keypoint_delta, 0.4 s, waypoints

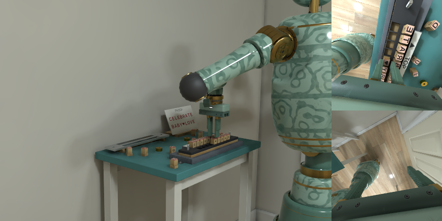R 728 96 2038, 0 100 0, 78 0 62, 110. L 189 360 1557, 0 100 0, -77 0 63, 21. Base. Camera 438, 0 17 99, 100 -1 0

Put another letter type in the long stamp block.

R500500500 L435478489482499487515500511 B500500500
